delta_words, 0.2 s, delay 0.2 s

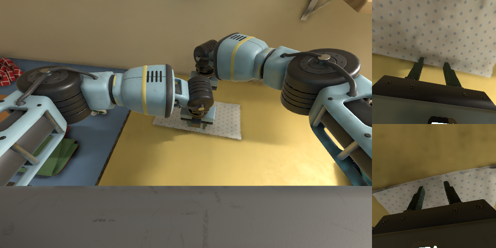R 73 482 446, 0 100 -2, 98 -1 -19, 49. L 44 479 296, 4 99 15, 98 -1 -19, 48. Base. Head 0 58. Camera 516, 0 85 53, 100 0 0

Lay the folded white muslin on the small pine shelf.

R left 1 down 13 away 3 tipaway 0 L left 2 down 13 tipnear 1 B500500500
